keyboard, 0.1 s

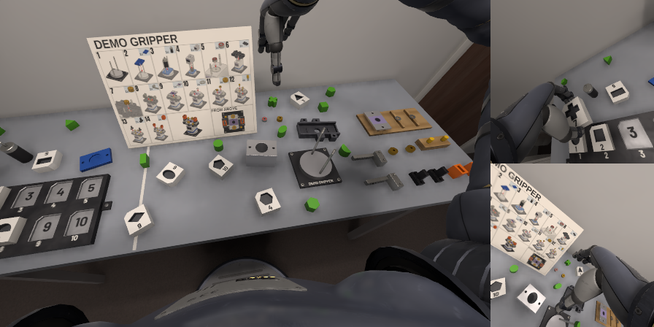R 50 218 388, 0 100 0, -15 0 99, 96, tips 15 -12 123, 21 106 124, 4 106 125, -13 107 122, -28 104 102. L -681 362 247, -1 100 0, 40 0 -92, 52, tips 15 -12 124, 24 -79 125, 7 -79 125, -10 -42 56, -22 -42 51. Base. Camera 505, 0 84 55, 100 0 0

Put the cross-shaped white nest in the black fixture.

L> d7 f7 s27 e3 x15
